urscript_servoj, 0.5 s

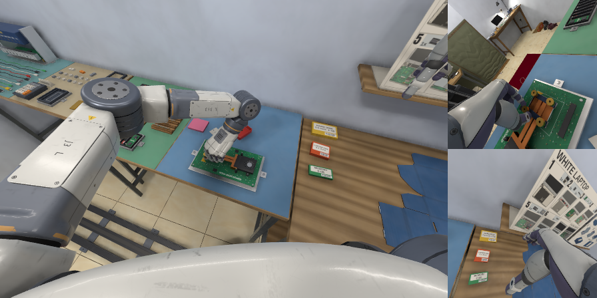R joints 139 82 -103 120 -106 114 -103, 410 -450 367, 0 0 -100, 62 -79 0, 96, tips 15 -12 123, 21 106 124, 4 106 125, -13 107 122, -28 104 102. L joints 87 -2 -106 73 -76 110 21, 455 -6 61, 0 1 -100, 56 -83 -1, 7, tips 17 -31 125, 16 -61 126, 7 -45 62, -10 -43 56, -22 -42 51. Torso joints 683. Base. Head -5 54. Camera 123 -7 565, 59 -5 -81, -9 -100 0
servoj([2.4207, 1.4324, -1.7921, 2.1017, -1.8432, 1.9923, -1.7913]) # right
rq_move(0) # right
set_thumb([0.015, -0.012, 0.123]) # right
set_index([0.021, 0.106, 0.124]) # right
set_middle([0.004, 0.106, 0.125]) # right
set_ring([-0.013, 0.107, 0.122]) # right
set_little([-0.028, 0.104, 0.102]) # right
servoj([1.5206, -0.0432, -1.8463, 1.2814, -1.3185, 1.9122, 0.3582]) # left
rq_move(237) # left
set_thumb([0.017, -0.031, 0.125]) # left
set_index([0.016, -0.061, 0.126]) # left
set_middle([0.007, -0.045, 0.062]) # left
set_ring([-0.010, -0.043, 0.056]) # left
set_little([-0.022, -0.042, 0.051]) # left
set_torso([0.683])
set_base([0.000, 0.000, 0.0000])
set_head([-0.0885, 0.9408])

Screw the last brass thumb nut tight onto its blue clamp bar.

servoj([1.5216, -0.0436, -1.8480, 1.2807, -1.3158, 1.9106, 0.3618]) # left
rq_move(225) # left
set_thumb([0.016, -0.029, 0.124]) # left
set_index([0.015, -0.065, 0.125]) # left
set_middle([0.006, -0.045, 0.071]) # left
set_ring([-0.010, -0.041, 0.064]) # left
set_little([-0.022, -0.041, 0.056]) # left
set_base([0.000, 0.000, -0.0006])
